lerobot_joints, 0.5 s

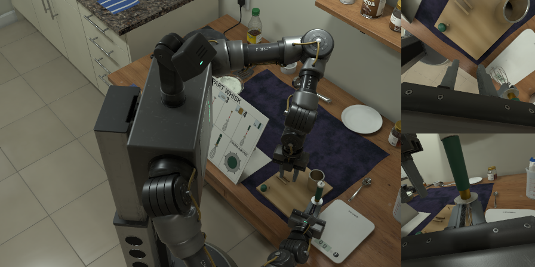R joints 22 24 -55 91 -15 13 -151, 493 36 159, 36 93 -2, 93 -36 -1, 13. L joints 96 14 -117 122 -64 -8 88, 396 118 185, 0 -1 -100, 96 -28 0, 35. Torso joints 821. Base. Camera 282 -963 1570, -11 66 -74, 99 13 -4
{"right_j1.pos": 22.3, "right_j2.pos": 23.7, "right_j3.pos": -55.1, "right_j4.pos": 90.8, "right_j5.pos": -15.4, "right_j6.pos": 13.0, "right_j7.pos": -150.6, "right_grip.pos": 12, "left_j1.pos": 96.3, "left_j2.pos": 14.1, "left_j3.pos": -117.5, "left_j4.pos": 122.0, "left_j5.pos": -63.9, "left_j6.pos": -8.3, "left_j7.pos": 88.2, "left_grip.pos": 32, "t1.pos": 821.0, "forward.pos": 0.0, "left.pos": 0.0, "turn_left.pos": 0.0}

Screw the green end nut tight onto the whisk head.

{"right_j1.pos": 22.3, "right_j2.pos": 23.7, "right_j3.pos": -55.2, "right_j4.pos": 90.6, "right_j5.pos": -15.3, "right_j6.pos": 13.3, "right_j7.pos": -150.7, "right_grip.pos": 0, "left_j1.pos": 83.0, "left_j2.pos": 17.9, "left_j3.pos": -127.2, "left_j4.pos": 126.8, "left_j5.pos": -60.4, "left_j6.pos": -27.9, "left_j7.pos": 55.7, "left_grip.pos": 32, "t1.pos": 822.2, "forward.pos": 0.0, "left.pos": 0.0, "turn_left.pos": 0.0}
